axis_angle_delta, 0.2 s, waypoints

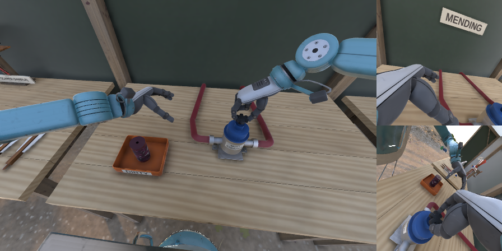R 485 -132 196, 0 0 -100, 1 100 0, 15, tips 15 26 124, 16 68 125, 7 44 65. L 505 109 203, 17 -80 -57, -98 -20 -1, 96, tips 15 12 123, 21 -106 124, 4 -106 126. Base. Camera 152 8 523, 65 7 -76, 11 -99 0

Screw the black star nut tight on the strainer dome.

right position: 0.0 0.0 0.0; rotation: 0.01 -0.01 -1.00 22.3; gripper: 0.0; thumb: 0.2 1.6 -0.4; index: 0.2 -1.7 -0.5; middle: 0.0 0.1 -0.2
left position: 0.0 0.0 -0.1; thumb: 0.0 0.0 0.1; index: 0.0 0.0 0.1; middle: 0.0 0.0 0.0
base: 0.0 0.0 0.0
